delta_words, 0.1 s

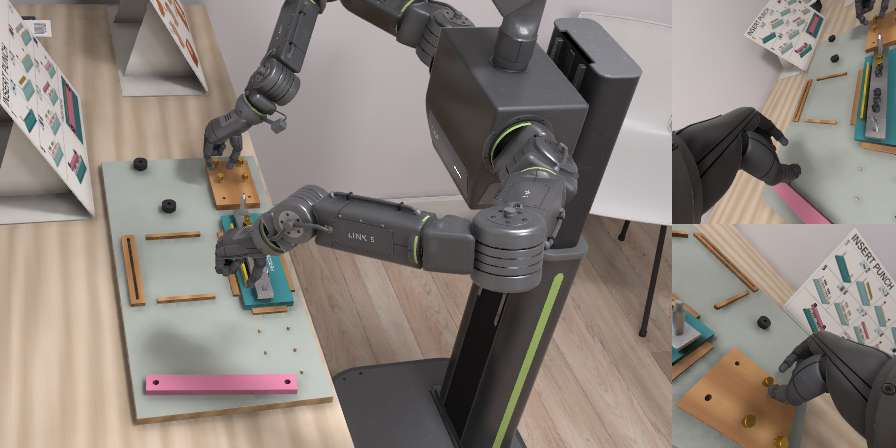R -72 1136 1570, 0 100 0, -97 0 -26, 12, tips 13 22 105, 12 56 106, 5 37 62, -9 34 55, -18 33 50. L -12 1035 1144, -1 100 0, 91 1 -42, 18, tips 12 -18 104, 13 -60 106, 6 -37 62, -9 -34 55, -18 -33 50. Base. Camera 1208, 8 62 78, 99 -14 0

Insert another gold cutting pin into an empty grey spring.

R down 2 open 1t500500500i500500500m500500500r500500499l500500500 L right 0 open 1t500500500i500500500m500500500l501500500 B500500500
